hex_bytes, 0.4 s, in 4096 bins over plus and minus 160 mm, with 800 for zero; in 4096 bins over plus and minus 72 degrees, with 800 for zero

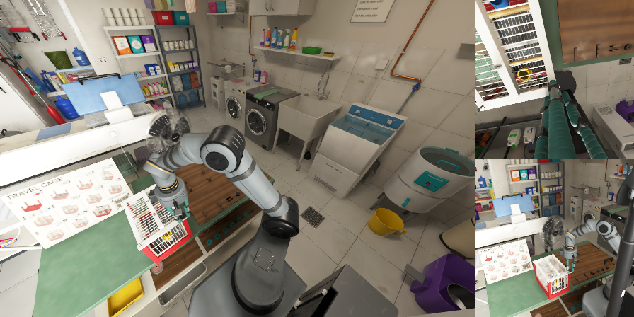R -238 634 349, 0 100 0, 30 0 95, 31. Base. Camera 847, 0 66 75, 100 0 0

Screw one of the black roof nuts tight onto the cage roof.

8037FD7FE8037FF2ABC15800800800
